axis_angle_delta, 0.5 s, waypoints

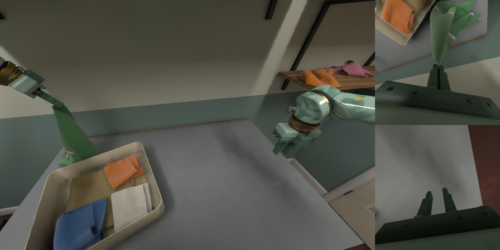R 453 -355 178, 0 0 -100, -1 -100 0, 26. L 562 486 319, 35 -20 -91, 49 87 0, 3. Base. Head 0 40. Camera 153 0 558, 77 0 -64, 0 -100 0

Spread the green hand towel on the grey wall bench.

left position: 1.5 -3.5 1.1; rotation: 0.53 -0.50 -0.69 5.3; gripper: 0.1
